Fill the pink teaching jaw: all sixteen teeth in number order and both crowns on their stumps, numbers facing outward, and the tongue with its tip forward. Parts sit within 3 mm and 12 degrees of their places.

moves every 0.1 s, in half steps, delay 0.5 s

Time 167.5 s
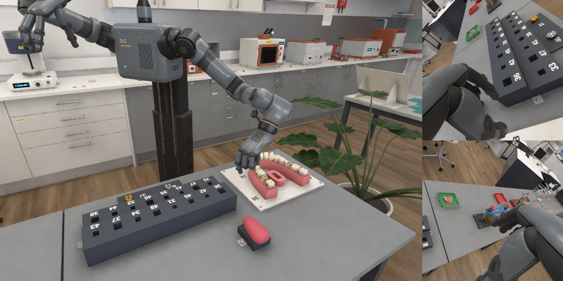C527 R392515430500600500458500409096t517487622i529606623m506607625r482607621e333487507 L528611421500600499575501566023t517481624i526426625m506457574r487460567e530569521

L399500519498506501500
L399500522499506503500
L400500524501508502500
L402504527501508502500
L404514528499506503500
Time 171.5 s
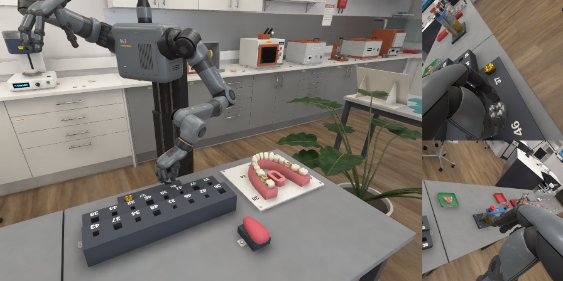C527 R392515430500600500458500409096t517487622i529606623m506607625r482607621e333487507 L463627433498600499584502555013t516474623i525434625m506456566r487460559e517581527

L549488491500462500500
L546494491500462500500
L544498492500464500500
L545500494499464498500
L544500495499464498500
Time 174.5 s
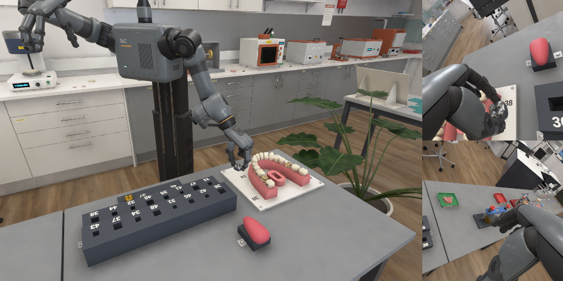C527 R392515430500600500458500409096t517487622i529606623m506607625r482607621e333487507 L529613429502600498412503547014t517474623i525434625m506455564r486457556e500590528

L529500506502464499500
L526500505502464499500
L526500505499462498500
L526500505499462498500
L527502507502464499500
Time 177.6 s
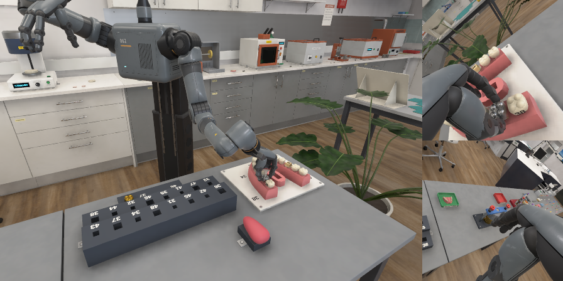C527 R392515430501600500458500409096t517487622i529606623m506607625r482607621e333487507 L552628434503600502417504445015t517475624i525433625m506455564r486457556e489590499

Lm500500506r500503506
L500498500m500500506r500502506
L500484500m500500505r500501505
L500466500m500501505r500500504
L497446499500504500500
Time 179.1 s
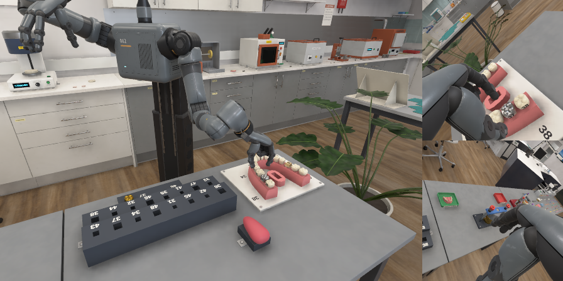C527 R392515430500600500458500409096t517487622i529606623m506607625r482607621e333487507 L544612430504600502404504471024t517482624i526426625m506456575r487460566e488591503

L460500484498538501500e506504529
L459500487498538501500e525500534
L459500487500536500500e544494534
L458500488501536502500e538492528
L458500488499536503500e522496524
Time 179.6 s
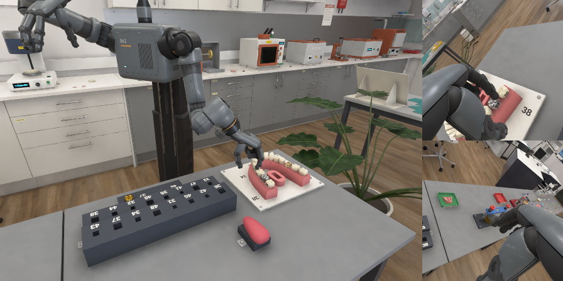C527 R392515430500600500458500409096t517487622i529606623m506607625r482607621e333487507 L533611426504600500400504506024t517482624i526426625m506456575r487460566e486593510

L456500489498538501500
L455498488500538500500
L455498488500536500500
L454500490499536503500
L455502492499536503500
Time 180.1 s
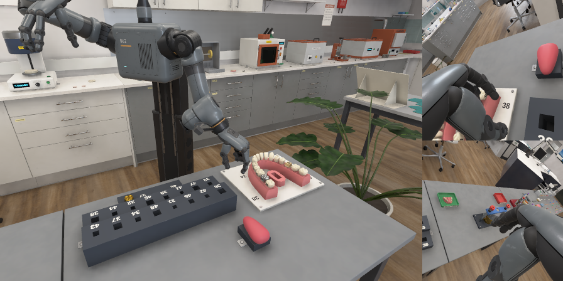C527 R392515430500600500458500409096t517487622i529606623m506607625r482607621e333487507 L522611422503600499409504541024t517482624i526426625m506456575r487460566e494592518

L453500491500536500500
L452500490500538500500
L450498491498538501500
L449498493499536503500
L451500492501536502500e519492500
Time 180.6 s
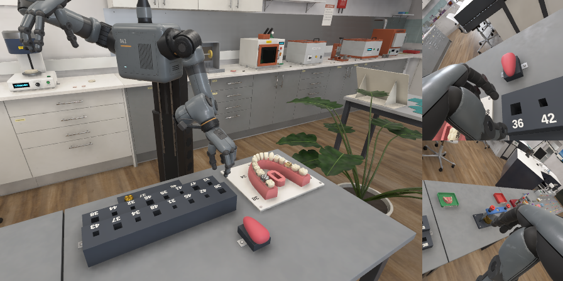C527 R392515430500600500458500409096t517487622i529606623m506607625r482607621e333487507 L509611418502600498429503570024t517482624i526426625m506456575r487460566e497591523

L448500492500536500500e522492498
L447500495500536500500
L446500496500538500500
L446500496499538503500
L446498496499536503500
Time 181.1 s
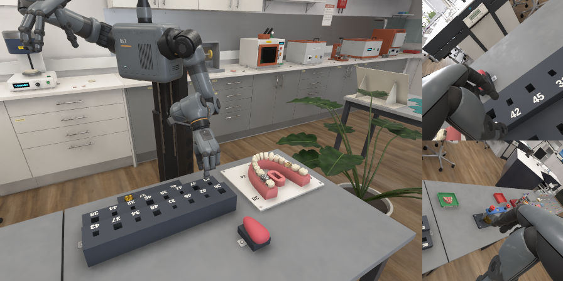C527 R392515430501600500458500409096t517487622i529606623m506607625r482607621e333487507 L495611416501600497458503591024t517482624i526426625m506456575r487460566e500590524

L441498496500536500500
L442500498500536500500
L441500499501538502500
L439500500501538502500
L439500500500536500500
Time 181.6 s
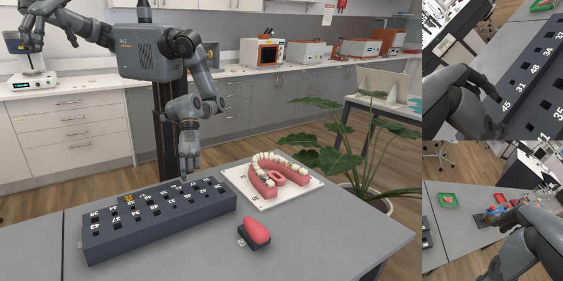C527 R392515430500600500458500409096t517487622i529606623m506607625r482607621e333487507 L480611414500600497492503600024t517482624i526426625m506456575r487460566e505588522

L437500501500536500500
L436498502501536502500
L435500505501536502500
L432500504498538501500
L432504504498538501500
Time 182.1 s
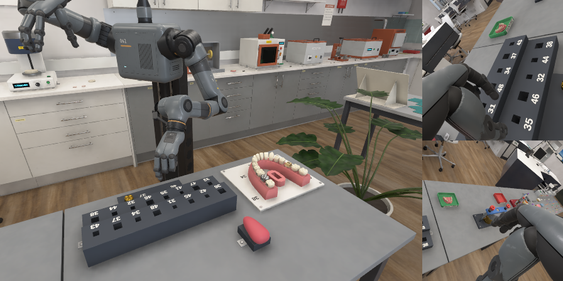C527 R392515430500600500458500409096t517487622i529606623m506607625r482607621e333487507 L463611413499600498528502596024t517482624i526426625m506456575r487460566e508587516

L431510507501536502500
L432524508501534502500
L434542507500532500500
L455556504500522500500
L482564501501510502500
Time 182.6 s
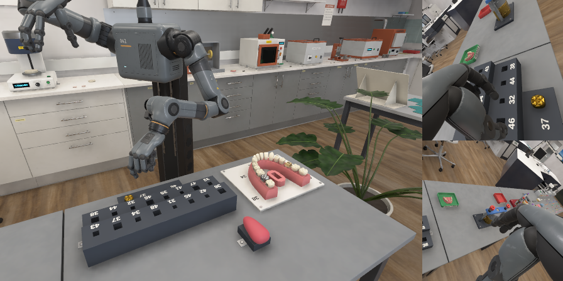C527 R392515430500600500458500409096t517487622i529606623m506607625r482607621e333487507 L444612414498600498560503580024t517482624i526426625m506456575r487460566e508585506

L497556502
L501540502498500501500
L503520501
L501506502
hold
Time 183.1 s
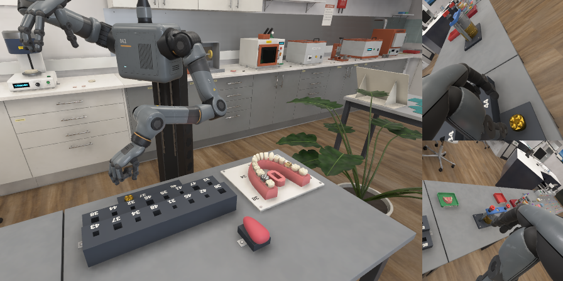C527 R391515430501600500458500409096t517487622i529606623m506607625r482607621e333487507 L430624415498600500577502564024t517482624i526426625m506456575r487460566e504586500

hold
L502516499
L502532499499500498500
L502538499
L500536500t500497500i500504500
L500530500t500495500i499506500
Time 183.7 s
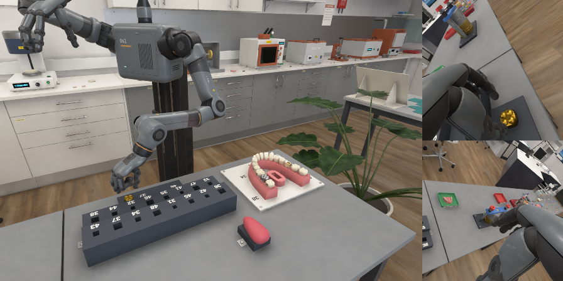C527 R392515430501600500458500409096t517487622i529606623m506607625r482607621e333487507 L431630415498600499577503564024t517482624i526426625m506456575r487460566e504586502

L500522500t500495500i499506500
Lt500495500i499507500
L500502500t500496500i499507500
Lt500495500i499504500
Lt501496499i500505498
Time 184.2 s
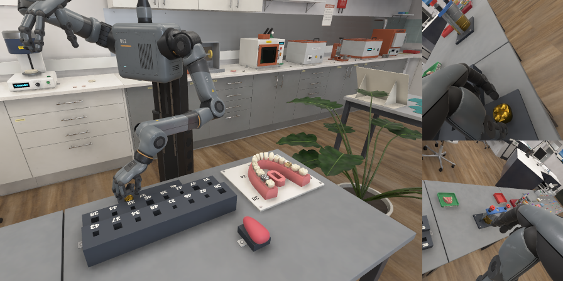C527 R392515430500600500458500409096t517487622i529606623m506607625r482607621e333487507 L431638415498600499577502564022t517481624i526428625m506456575r487460566e502587502

Lt501492498i500508497m500500497r500500498
Lt501491498r500500497
Li499508498m500500497
Lm500500497r500500497
L500500500m500500497r500500497
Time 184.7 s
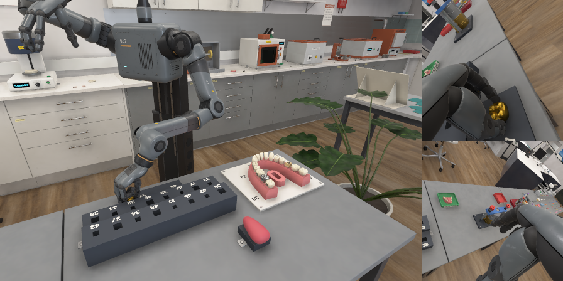C527 R392515431500600500458500409096t517487622i529606623m506607625r482607621e333487507 L431640415498600498577502564016t516477624i525434626m506456575r487460566e502587502

L500484500m500500497
L500464500m500500497r500500497
L502438499
L507420500500498500500m500500497r500499497
L522412501500490500500
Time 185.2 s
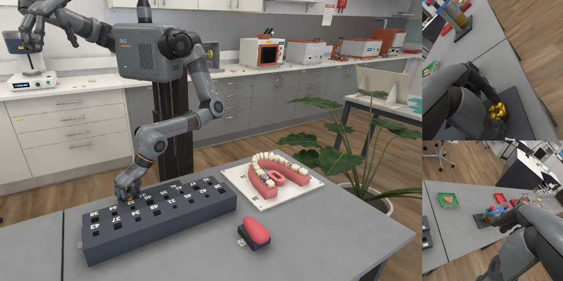C527 R392515431500600500458500409096t517487622i529606623m506607625r482607621e333487507 L431640415498600499577502564015t516477624i525435625m506456571r487460562e502587502

L540416501502482499500m500500497
L561436500502474499500m500499498r500499499
L574460499500466500500e515502540
L578480502500464500500
L576492505500464500500
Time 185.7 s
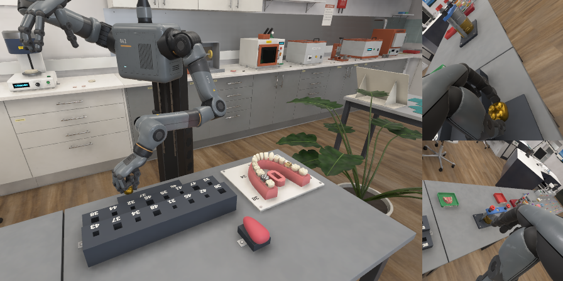C527 R392515430501600500458500409096t517487622i529606623m506607625r482607621e333487507 L432625415498600498576502565015t516477623i525435625m506456566r487459558e506585502

L573500505500464500500
L573502505500464500500
L571500506500464500500
L570500507500464500500
L570502507500464500500
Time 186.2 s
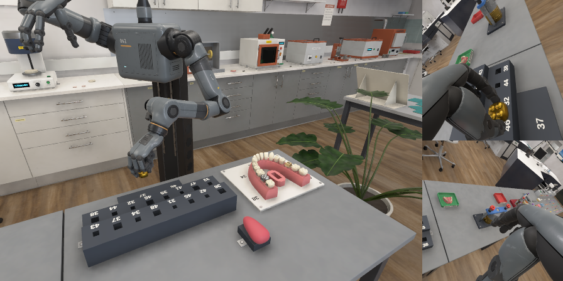C527 R392515430501600500458500409096t517487622i529606623m506607625r482607621e333487507 L451612415499600498554502584015t516477623i525435625m506455564r487458557e510585512

L568500508501464497500
L566500509501464497500
L565500510500464500500
L563500511500464500500
L564500513499464498500
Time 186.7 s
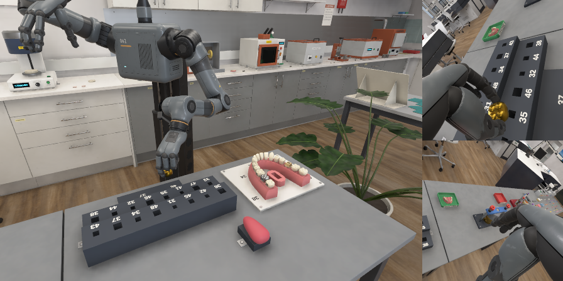C527 R392515430501600500458500409096t517487622i529606623m506607625r482607621e333487507 L471612417499600497522503597015t516477623i525435625m506455564r487458557e510586524

L562500514499464498500
L559500513500464500500
L559500513502462499500
L559500513502464499500
L558500514500464500500
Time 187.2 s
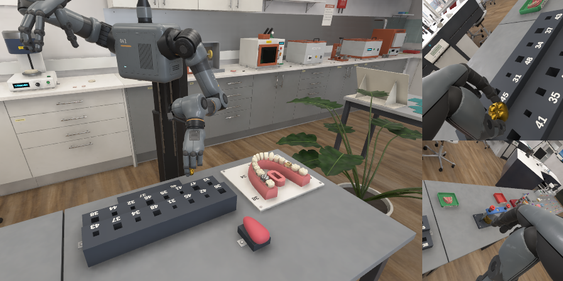C527 R392515430501600500458500409096t517487622i529606623m506607625r482607621e333487507 L489613420500600497488503599015t516477623i525435625m506455564r487458557e507587531

L557500517499464498500
L555500518499464498500
L554500516500464500500e495502499
L554500516502464499500e509498495
L554498516502464499500t502491499r500499499e509498495
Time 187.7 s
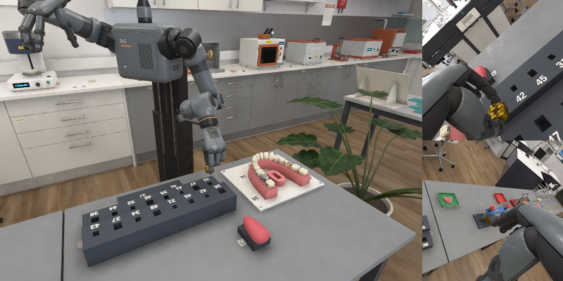C527 R392515430501600500458500409096t517487622i529606623m506607625r482607621e333487507 L506613424501600498454502589015t516477623i525435625m506455564r487458557e502588534

L554500519500464500500e509498495
L551500518499464498500e505500492
L552500520501464497500e498502489
L549500519502464499500
L549498519500464500500
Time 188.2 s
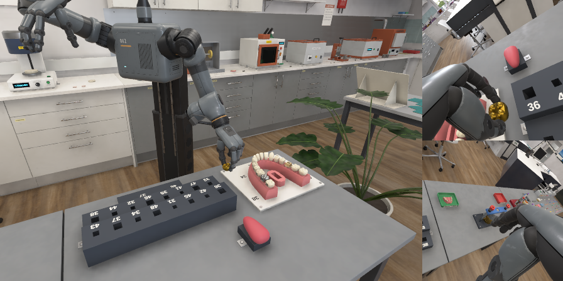C527 R392515430501600500458500409096t517487622i529606623m506607625r482607621e333487507 L521613429502600498426503568015t516477623i525435625m506455564r487458557e501588534

L547500520500464500500
L547500520502464499500
L547500520502464499500
L547500520499464498500
L546498521499464498500
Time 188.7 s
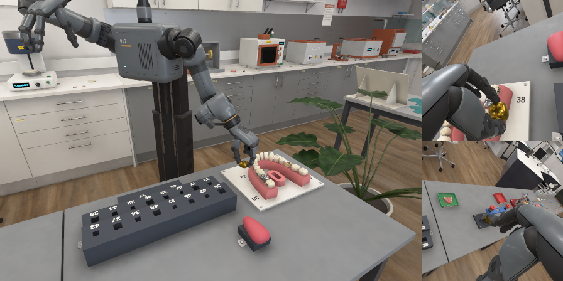C527 R392515430501600500458500409096t517487622i529606623m506607625r482607621e333487507 L536612435503600499408503538015t516476624i525435625m506455564r486457556e501589531

L544498522500464500500
L545500524502464499500
L544500522502464499500
L544498522502462499500
L544498522499464498500
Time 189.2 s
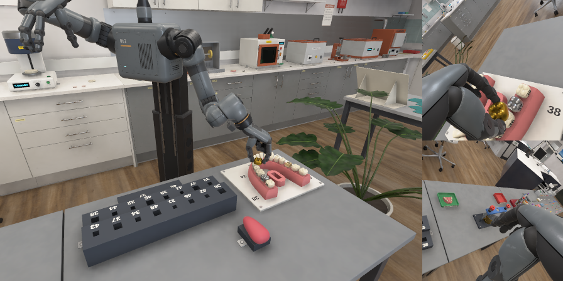C527 R392515430500600500458500409096t517487622i529606623m506607625r482607621e333487507 L549613441503600499400503504015t516476624i525435625m506455564r486457556e499590525

L542500523499464498500
L541500524502464499500
L541500524502464499500
L541502524500464500500
L541502524500464500500
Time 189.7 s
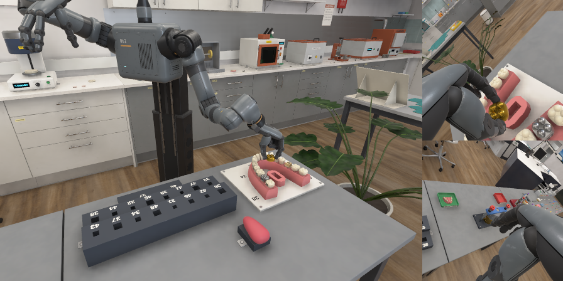C527 R392515430501600500458500409096t517487622i529606623m506607625r482607621e333487507 L561612447503600501405504469015t516476624i525435625m506455564r486457556e500590518

L539504525502464499500
L538508524501466497500
L531518521500472500500
L524526516500478500500
L512528509
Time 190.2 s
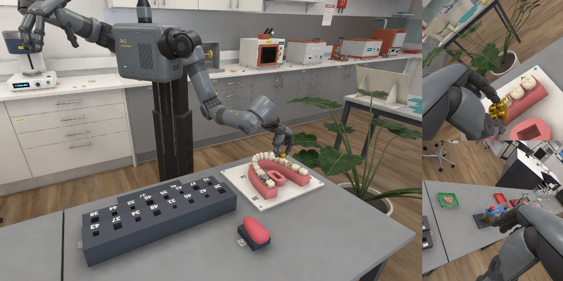C527 R392515430501600500458500409096t517487622i529606623m506607625r482607621e333487507 L573613454503600502421504438015t516476624i525435625m506455564r486457556e503588509

L504526502
L498516501
hold
hold
L500500500
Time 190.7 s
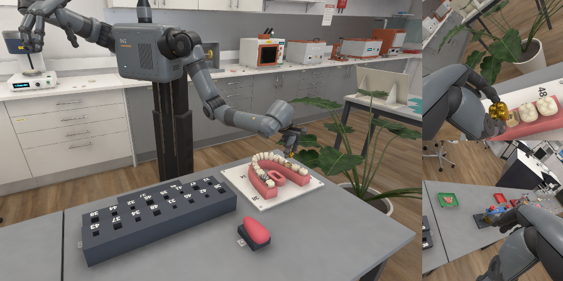C527 R392515430500600500458500409096t517487622i529606623m506607625r482607621e333487507 L581618459502600503440504420015t516476624i525435625m506455564r486457556e505586504

L500502500
L498508501498498501500
L497516502498498504500
L499522503
L501522502t503491498
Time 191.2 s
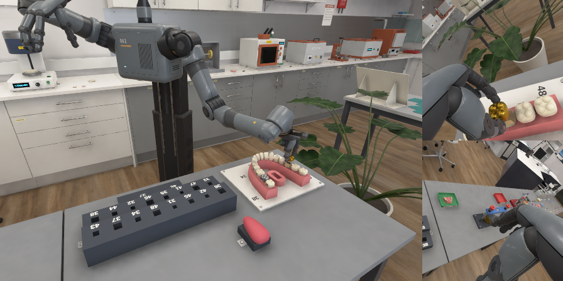C527 R392515430500600500458500409096t517487622i529606623m506607625r482607621e333487507 L581621460503600503440504420015t516476624i525435625m506455564r486457556e505586504

L500520500
L499516498t502493499i499506499
L500510500t500498500i500502500
L498506501t499501500i500500499
Lt499502500i500499500
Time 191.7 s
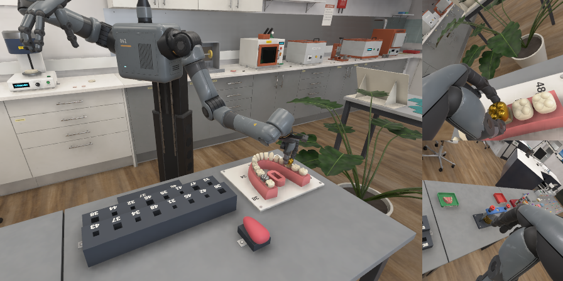C527 R392515430500600500458500409096t517487622i529606623m506607625r482607621e333487507 L581625460501600502441502419015t516476624i525435625m506455564r486457556e504587504

Lt500502500i500498500
L503500501t500502500i500497500
Lt500505500i500493500m500500502r500501502
Lm500501505r500501505
Lt500502500m500500506r500501505
